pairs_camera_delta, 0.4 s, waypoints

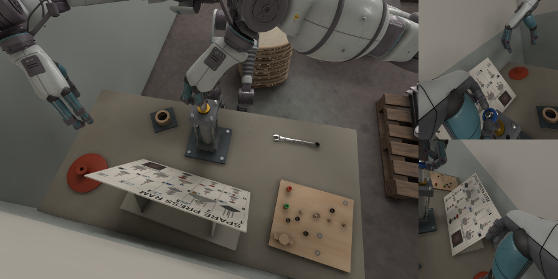R -359 -92 609, 6 44 90, 46 78 -41, 87, tips 21 4 153, 34 111 155, 10 111 155. L -18 -118 592, -8 33 94, 68 -67 30, 11, tips 24 -35 134, 27 -78 136, 9 -55 85. Base. Camera 789, -6 -44 -90

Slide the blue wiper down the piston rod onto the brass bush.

R: position x=+0 y=+0 z=+0 grip=-1 thumb thumb_x=+0 thumb_y=+0 thumb_z=+0 index index_x=+0 index_y=+0 index_z=+0 middle middle_x=+0 middle_y=+1 middle_z=+0 | L: position x=+1 y=+4 z=+9 grip=-4 thumb thumb_x=+0 thumb_y=-2 thumb_z=-1 index index_x=+1 index_y=+4 index_z=-1 middle middle_x=+0 middle_y=+0 middle_z=-1 | base forward=+0 left=+0 turn_left=+0.0
